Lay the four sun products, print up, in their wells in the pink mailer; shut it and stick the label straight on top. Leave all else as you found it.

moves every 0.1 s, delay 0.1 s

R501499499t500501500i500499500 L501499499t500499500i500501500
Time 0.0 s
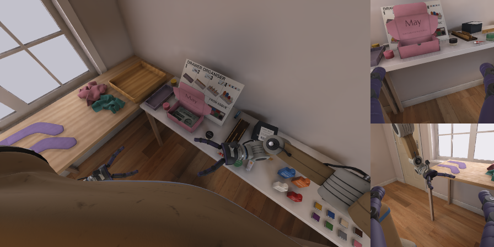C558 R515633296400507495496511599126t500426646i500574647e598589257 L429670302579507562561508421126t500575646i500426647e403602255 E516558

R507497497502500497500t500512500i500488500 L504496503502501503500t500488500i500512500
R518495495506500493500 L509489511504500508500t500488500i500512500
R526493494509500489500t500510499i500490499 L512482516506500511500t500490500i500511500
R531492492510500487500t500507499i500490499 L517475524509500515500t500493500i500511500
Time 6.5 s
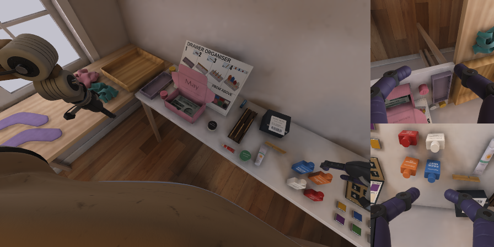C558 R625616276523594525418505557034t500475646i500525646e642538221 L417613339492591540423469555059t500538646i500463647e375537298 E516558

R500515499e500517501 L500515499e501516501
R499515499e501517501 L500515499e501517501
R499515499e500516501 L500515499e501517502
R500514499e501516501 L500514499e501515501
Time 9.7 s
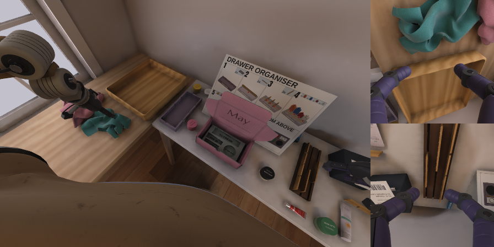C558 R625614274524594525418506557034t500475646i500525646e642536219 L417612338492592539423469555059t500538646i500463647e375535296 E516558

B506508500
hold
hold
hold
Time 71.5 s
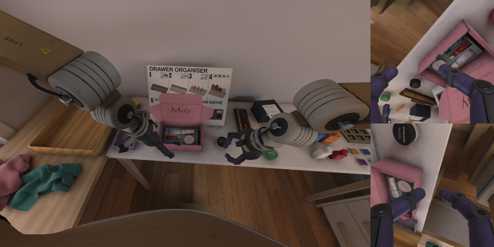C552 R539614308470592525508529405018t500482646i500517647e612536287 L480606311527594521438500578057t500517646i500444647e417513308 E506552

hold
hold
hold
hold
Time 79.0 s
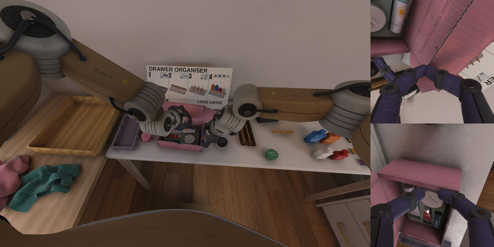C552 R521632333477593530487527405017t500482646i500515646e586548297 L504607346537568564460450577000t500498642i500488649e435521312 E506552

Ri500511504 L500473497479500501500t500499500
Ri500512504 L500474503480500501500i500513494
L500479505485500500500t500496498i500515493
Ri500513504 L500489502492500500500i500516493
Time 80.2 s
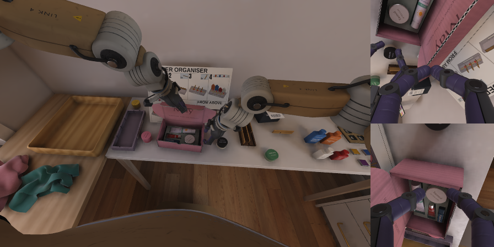C552 R526620337472592528485525404029t500482646i500527650e593542295 L492591344538585538463476590012t500514646i500486646e416509306 E506552

R519451524496500510500i500490497 L448498491497509501500
R520463526496500510500 L451504499497511501500t500501500
R521481529496500510500 L454510511496514501500
R517499527497501509500 L461516524496516500500
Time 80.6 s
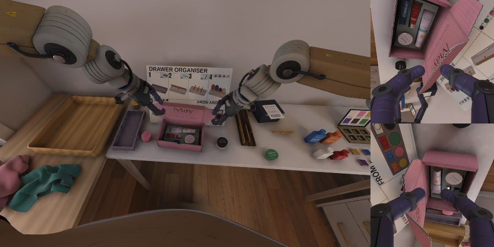C552 R535605349458588523482516403019t500482646i500518647e600536293 L471593344542587527479480596021t500519646i500482647e396513300 E506552

R505513518 L470521534496517499500t500499500i500501500
R495520509500500502500 L478524538497517499500
R491520504 L483524538498516499500
R492515501 L491523529499512499500
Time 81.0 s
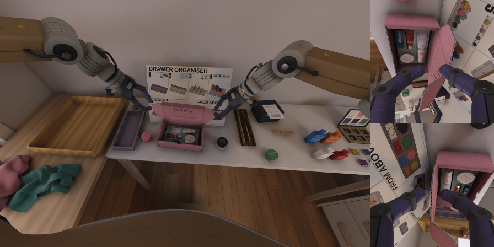C552 R535611354454586521481514403019t500482646i500518647e596540294 L461601357548587513500485599019t500518646i500482647e400521304 E506552

L501523517500507499500
L508521507501503500500
R501498498 L511518502
L509512500
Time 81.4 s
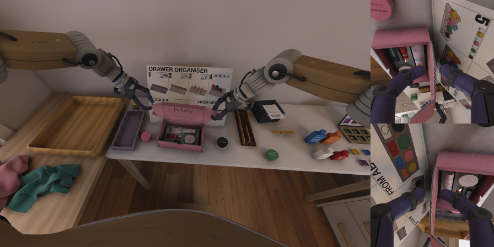C552 R533614355454586522481514403019t500482646i500518647e595542294 L462612365550586507510486599019t500518646i500483647e407528308 E506552

hold
L501500499
L500499498
hold
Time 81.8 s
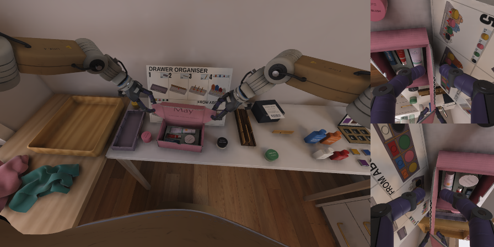C552 R533614355454586522481514403019t500482646i500518647e595542294 L463614365550586508509486599019t500518646i500483647e408530309 E506552

Rt500504500i500495500 L501499498t500495500i500505500
L502499499
R501499498t500505500i500495500 Lt500495500i500505500
Rt500505500i500495500 Lt500495500i500506500
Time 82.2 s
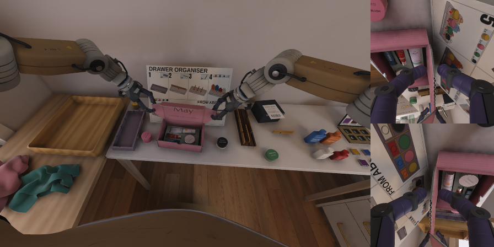C552 R533614355454586522481514403012t500486646i500514647e595542294 L464614365550586508509486599010t500514646i500487647e408530309 E506552

Rt500504500i500495500 L501498498t500495500i500505500
Rt500505500i500495500 Lt500495500i500506500
R500498497499505500500t500505500i500495500 L500499497499495500500t500495500i500506500
R499498495498515501500t500502500i500495500 L500499495498486499500t500497498i500506497
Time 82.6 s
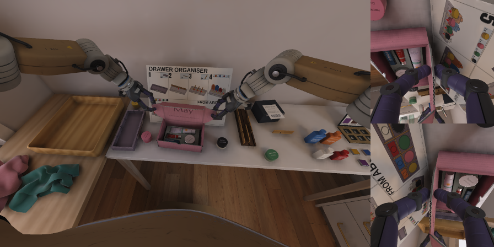C552 R533614355455586523478514403001t500491646i500509647e596542294 L464614365549586509507486599000t500508647i500492648e408530309 E506552

R498499492497522502500t500505497i500491495e507506497 L500499492497478498500t500491495i500514492
R497499490496525503500t500511494i500482490e506505497 L501499490495475498500t500486492i500522487
R496500489495526504500t500516491i500477486 L502499489494474498500t500485492
R495500489494526505500i500479488 L503499488493474497500t500484492i500522488
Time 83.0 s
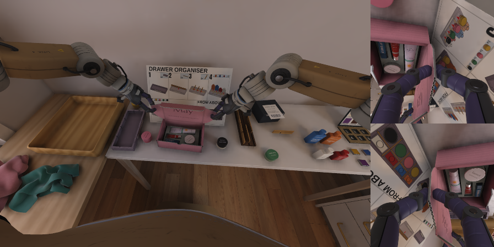C552 R532614352460586531450508414000t500492646i500506646e599544293 L464615362547586518477492597000t500508645i500494646e400531306 E506552

R493499489494526507500t500516492i500479488 L505499486492474495500
R491499488494526508500 L507499486492474494500
R488499489494525509500 L509499486492476493500t500485492
R487499491495523510500 L511499487492477492500
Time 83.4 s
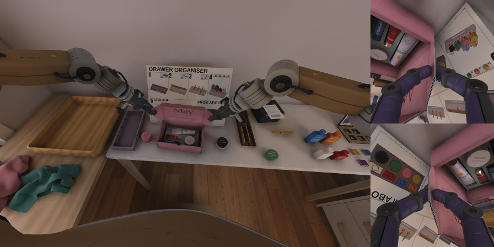C552 R530615348466586538421495439000t500492645i500506646e599548292 L465615358544586527441505581000t500508645i500494646e396534304 E506552

R486499492496522511500 L512499489493478491500
R486500494497522511500 L514499490494478491500
R485500496497522511500 L514499492495478491500
R486500497498521510500 L514500493496480491500
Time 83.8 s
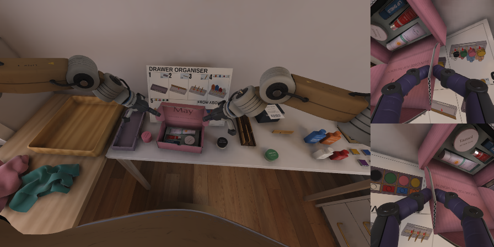C552 R524615346467583545406478473000t500493645i500507646e597553293 L470615354544583535418522552000t500507645i500493646e394537303 E506552

R488499498499519509500 L513499495497482491500
R489499499500516508500 L512499496497484491500
R491501498503513507500e494508500 L510500495500487492500
R493503494507508505500 L506503492505492494500e495509497
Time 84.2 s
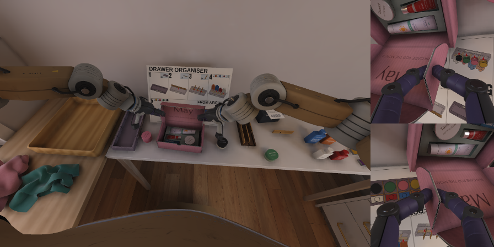C552 R521615346470580552406468495000t500493645i500507646e593557293 L474615353544579542411533532000t500507644i500493647e394541303 E506552

R495506489511503504500 L504506489510497493500
R496508487515499503500t500513494i500476487 L501508486513502492500t500487494i500524486
R497510485516495503500 L499510485514505492500
R498512485517493503500 L499512486515506493500
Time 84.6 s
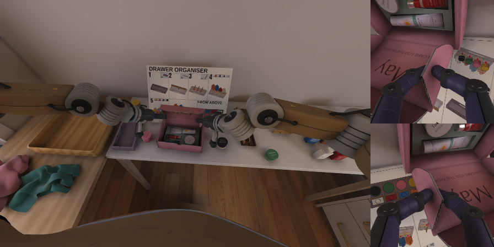C552 R519618343468568566407464493000t500494644i500508647e599564288 L474618349550568554413537534000t500506644i500492647e386549297 E506552

R499513486517492502500 L499513487516507494500
R501515487517491501500e507508492 L498515489517509494500
R502515489517491499500e499509496 L497514491517510496500
R502514491516491496500e494516494 L497514491516509499500
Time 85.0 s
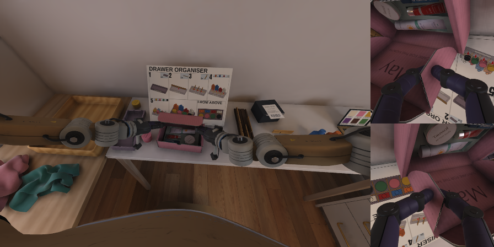C552 R519623338460551576409466475000t500494644i500509647e604568284 L473623345560551561420535550000t500506644i500492647e381561289 E506552

R502512493514492494500e495521490 L497512492515508501500
R503510495511493494500e499517490 L498510494513507503500t500489495
R502507496508494494500t500511495i500474485 L499508495509507504500
R501504497505496496500 L500504497
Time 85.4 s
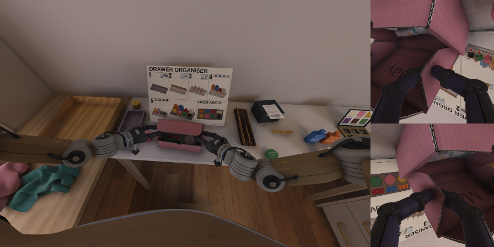C552 R520628335456541580410479461000t500495644i500509647e603575281 L471627343566541563426521564000t500506644i500492647e381566286 E506552

R500501499 L501501498502502501500
hold
hold
L502500498500501499500t500493498i500516492
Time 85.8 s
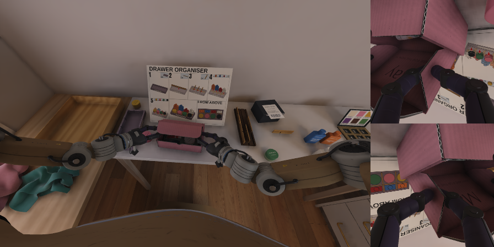C552 R520628335455540580411481460000t500495644i500509647e603575280 L471628342566540564426519565000t500506644i500492647e381566286 E506552

L502500498500500499500t500499500i500503499
Lt500502500i500498500
Lt500504500i500497500
L501500499t500509500i500492499
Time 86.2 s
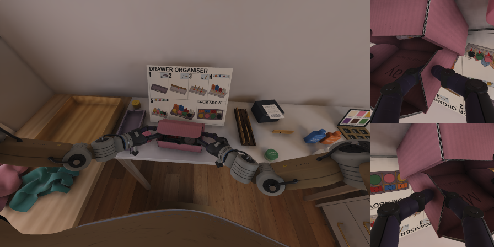C552 R520628335455540580411481460000t500495644i500509647e603575280 L471628342566540564426520564002t500508644i500490648e381566285 E506552

Rt500510496i500473484 L500499498t500524501i500479498
L499500495t500539500i500471499
L498501492t500531500i500475500
L496501488t500512500i500486500
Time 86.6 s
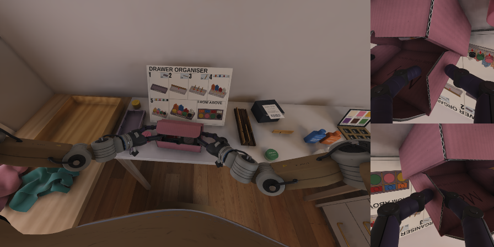C552 R520628335455540580411481460000t500494644i500508647e603575280 L471629341566540564426520564056t500540646i500467647e381567284 E506552

L494501486t500498501
L489500487
L483498491500501501500
L484488497496508506500
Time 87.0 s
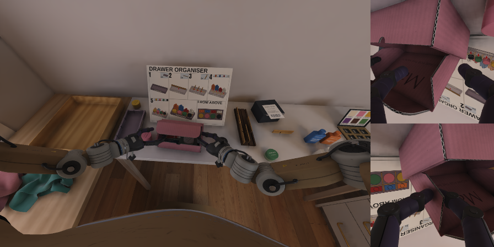C552 R520628335455540580411481460000t500494644i500508647e603575280 L467629336566540563426520564068t500543646i500458647e377566280 E506552

Ri500473483 L488478503492515513500
L490471507490521516500e490446510
L492469508488525517500
L499471509487527516500
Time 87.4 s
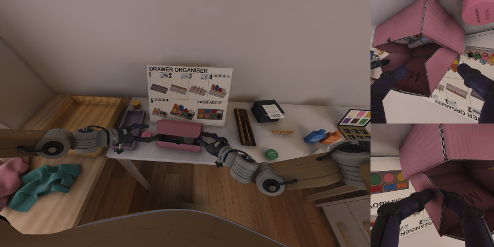C552 R520628335455540580411481460000t500494644i500508647e603575280 L462621337570557542440516578068t500543646i500458647e373547284 E506552

L508474510487527513500
L521475512487529510500
L531477513487530507500
L533480511489527504500
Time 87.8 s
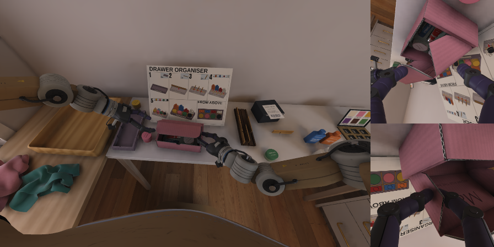C552 R520628335455540580411481460000t500494644i500508647e603575280 L468611341568573497477526594068t500543646i500458647e389535300 E506552

L531484508491522501500
L523494503494513500500
L515504498
L511510495
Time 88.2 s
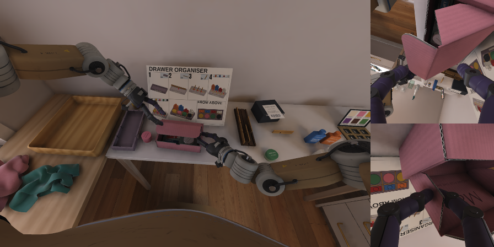C552 R519628335455540580411481459000t500494644i500508647e602575280 L477608343565572476497534594068t500543646i500458647e407533309 E506552

Rt500509496 L510510494
L510510495
L509509495
L506506497
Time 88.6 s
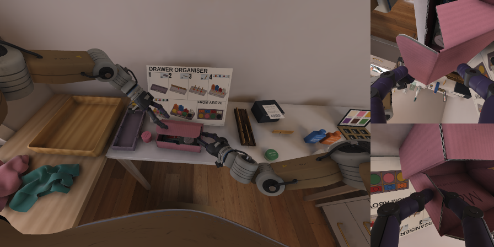C552 R520628335455540580411481460000t500494644i500508647e602575280 L481613341565572476497534594068t500543646i500458647e409537310 E506552

hold
Ri500472482
hold
Rt500507498i500478488
Rt500502499i500492496 L496498497498498500500
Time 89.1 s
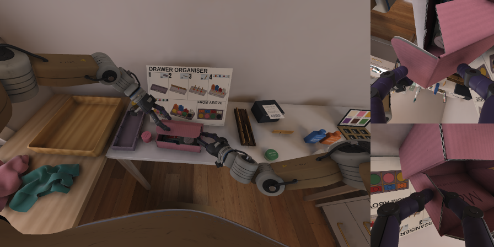C552 R520628335455540580411481459000t500494644i500508647e602575280 L482614341565572476497534594068t500543646i500458647e410537310 E506552

R500500499500500501500t500499500i500501500 L493498496496496499500
R500500499t500497500i500503500 L494498497497497499500
Rt500495500i500504499
R501499499t500489501i500509499
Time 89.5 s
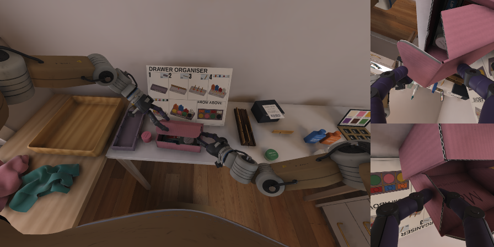C552 R520628335455540580411480460003t500491645i500511648e603576280 L480614340566571476494538592068t500543646i500458647e407538309 E506552

R501499497t500489501i500507499
R501500494t500495501i500504500
R500501491
R500501487e501510492
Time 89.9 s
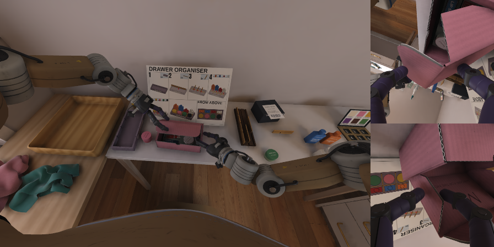C552 R520629333455540580411480460020t500482646i500518647e603577279 L480614340566571476494538592068t500543646i500458647e407538309 E506552

R502501485e504513487
R509501484i500499500
R514499485
R510498491 Lt500499499
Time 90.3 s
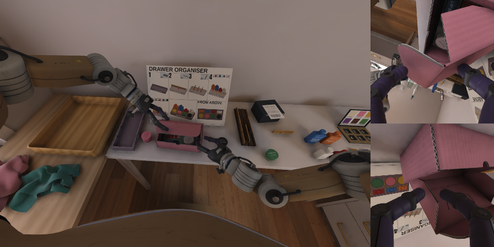C552 R522629328455540580411480460019t500482646i500518647e606580274 L480614340566571476494538592069t500543646i500458647e407538309 E506552

R504499496
hold
hold
R510491493501500499500t500494500i500506500 L501501499507500502500t500494501i500506500
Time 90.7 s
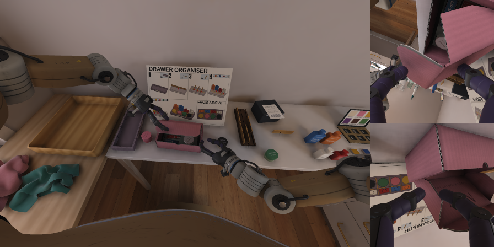C552 R524629326455540580411480460018t500482646i500517647e607580273 L480614340566571476494538592068t500543645i500458647e407538309 E506552

R523484489502499497500t500489500i500511500e524491488 L501503500514500505500t500488501i500512500
R539487496505495490500e537479484 L502503500515501505500t500488501i500512500
R552495508508491483500e543468481 L501505499513502505500t500499499i500504499
R559499515510488479500e542462479 L501507498515503506500t500499499i500505499e500491500
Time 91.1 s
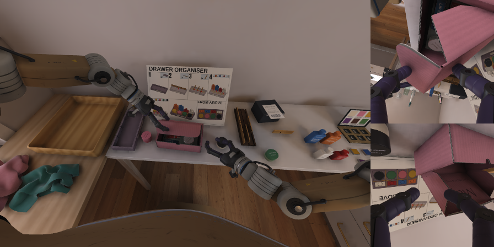C552 R536625325455541580411491455038t500472646i500527647e621572267 L481615341562578488493521598052t500533647i500465647e404535308 E506552

R562501517510487477500 L501508497518504508500t500494499i500511498e500490500
R561501517510487477500e528468478 L501508495520504508500t500492499
R561500518510487477500e522474478 L500510495520504507500
R560500517510487477500 L499511495521505506500t500495499i500508498
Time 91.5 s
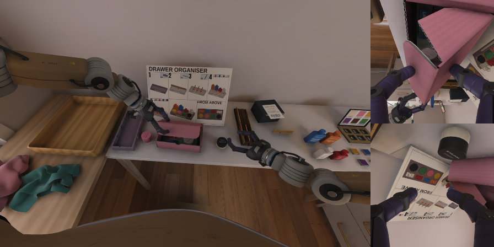C552 R562626333455544578424527441040t500471646i500528647e633559257 L481619340553585506498494600044t500530645i500470646e403532308 E506552

R560500518510486477500 L499511495521505505500t500495500i500508499
R559501518509486477500 L499510495517505505500t500496500i500508499
R560500519510486477500 L499509494513505505500
R559500518510487478500 L499508494511504504500t500495499i500507499
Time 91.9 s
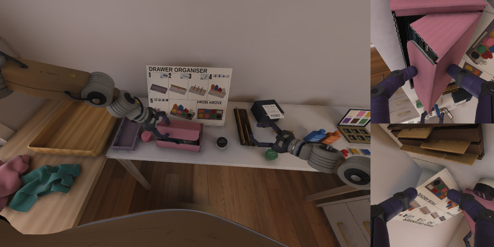C552 R588627341454548575452558434040t500471646i500528647e637552253 L481624339547584525507468594039t500528646i500473646e403534308 E506552

R560500517510486478500 L499508495509503502500i500507499
R558500517510486478500 L499508495508502500500
R556500517510486479500 L498508495508501499500
R547500514509488482500 L498508495508501498500t500497499i500504499e490520495
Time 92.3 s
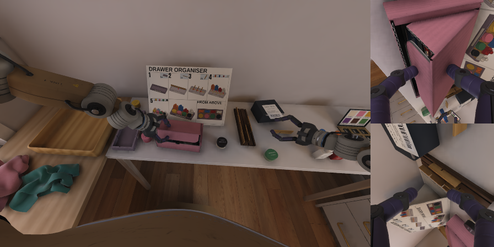C552 R616628349454551573492579439040t500471646i500528647e635553257 L480627337546581536511454588037t500527645i500473646e401538307 E506552

R535499510507492487500 L499508496508501498500t500498500i500502500e490523494
R518498505504496493500 L499508497507500498500t500499500i500501500
R505498501 L499506497505500498500i500501500
L499502498495501499500t500499500i500501500
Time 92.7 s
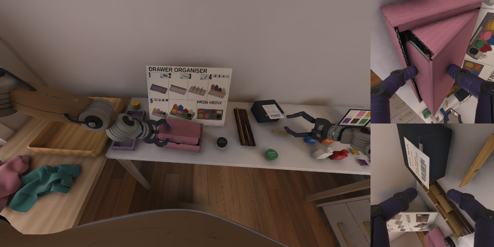C552 R626628352454552572507583444040t500471646i500528647e632557260 L480630336548576543510446584040t500529646i500472646e398545305 E506552

R499498499500501499500 L499498498485501500500i500501500
L499498499481500502500
L499500497481500504500i500502500
L499501497482500505500t500499500i500499500
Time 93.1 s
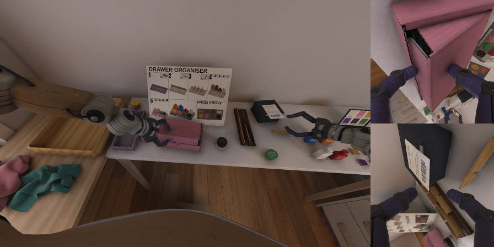C552 R626628352455552572507583444040t500471646i500528647e632556260 L480630336547584527511464592040t500529646i500473646e401540307 E506552

L499501497482499505500
L498502498481499504500t500499500
L498503498482500503500
L498504499482500503500
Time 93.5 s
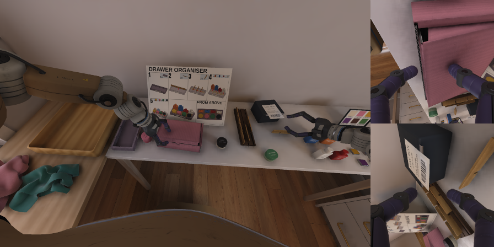C552 R626628352455552572507583444040t500471646i500528647e632556260 L480632334542591501512493599042t500531646i500472646e408538310 E506552

L499504499483500503500t500497499
L500504499487500502500
L500503499490500501500t500497500
L499502499494500500500
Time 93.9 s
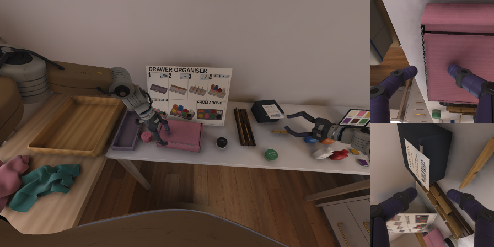C552 R626628352455552572507583444040t500471646i500528647e632556260 L480633334539591484512512599040t500529645i500472646e417540312 E506552

L499500498497500500500
L499491498
L498482501t500500501
L498478513503501499500t500501500
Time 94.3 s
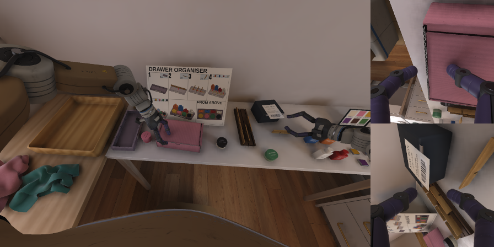C552 R626628352455552572507583444040t500471646i500528647e632556260 L480629334539590481512516598039t500527646i500472646e417538312 E506552

L496482524506501499500
L495488532507500499500
L495491534508500498500t500501500
L495493531508500498500
